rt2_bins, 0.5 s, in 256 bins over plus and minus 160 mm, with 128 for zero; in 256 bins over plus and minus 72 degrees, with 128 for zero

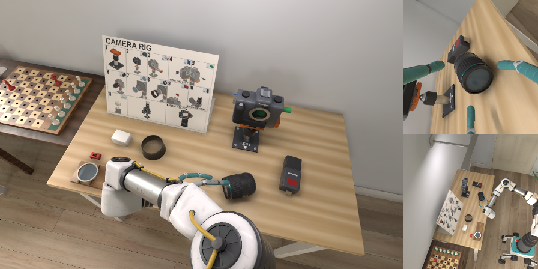R 626 -308 79, 40 -83 -39, -13 38 -92, 100, tips 0 -56 199, 49 28 199, -49 29 200. Base. Camera 392 -295 767, 52 9 -85, 22 -98 2

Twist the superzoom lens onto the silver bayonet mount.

0 134 121 117 124 128 128 109 128 128 128 128 128 128 128 128 128 128 128 128
